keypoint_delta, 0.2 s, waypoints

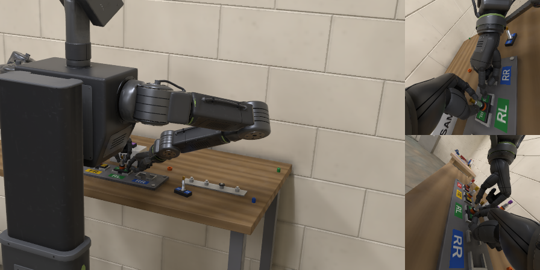R -173 690 1613, -16 97 16, -67 -22 70, 0, tips 27 65 79, 24 92 102, 5 34 54, -8 32 49, -19 31 45. L -238 648 1651, 0 100 0, -89 0 -45, 1, tips 9 -30 104, 17 -50 105, 6 -38 58, -9 -35 52, -18 -34 47. Base. Camera 1567, 2 31 95, 100 -5 0

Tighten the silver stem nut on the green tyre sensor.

R499503501503500497503500497t500500500i499492502m500500501r500500500l500500501 L500501501504499501496499497t503485496i499514494m500500500r500500500l500500500 B500500500
